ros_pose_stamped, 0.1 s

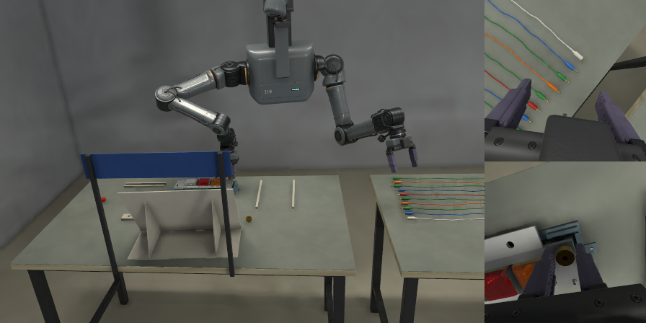R 248 -288 66, -1 0 -100, 23 97 0, 31. L 553 435 187, 39 15 -91, 34 -94 0, 94. Base. Camera 2117 -220 958, -91 0 -40, 3 100 -7
right_pose: {position: {x: 0.2480, y: -0.2884, z: 0.0656}, orientation: {x: -0.116, y: -0.993, z: -0.002, w: 0.003}}
right_gripper: {position: 0.0313}
left_pose: {position: {x: 0.5534, y: 0.4347, z: 0.1869}, orientation: {x: -0.962, y: -0.171, z: -0.212, w: 0.038}}
left_gripper: {position: 0.0940}
base: {forward: 0.0000, left: 0.0000, turn_left: 0.000}

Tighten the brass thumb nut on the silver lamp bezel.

right_pose: {position: {x: 0.2480, y: -0.2883, z: 0.0657}, orientation: {x: -0.115, y: -0.993, z: -0.002, w: 0.003}}
right_gripper: {position: 0.0309}
base: {forward: -0.0001, left: 0.0001, turn_left: 0.000}
